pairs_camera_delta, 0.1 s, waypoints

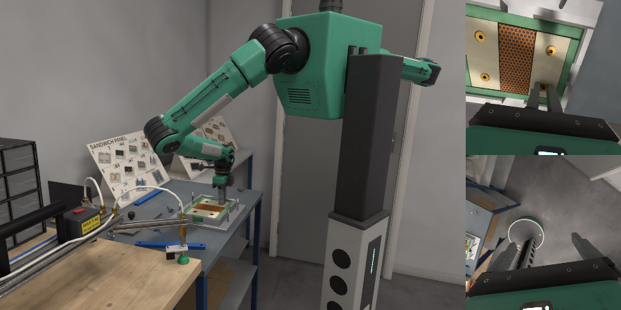R 515 -282 1592, -2 97 23, 93 -6 36, 110. L -44 193 1348, -2 97 24, 32 -22 92, 14. Base. Camera 550, 2 -97 -24

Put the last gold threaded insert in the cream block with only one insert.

R: position x=-1 y=+0 z=-1 rotation rx=-0.3 ry=+0.0 rz=-0.2 | L: position x=-1 y=-1 z=+1 rotation rx=+0.2 ry=-0.1 rz=+0.2 grip=+10 | base forward=+0 left=+0 turn_left=+0.1
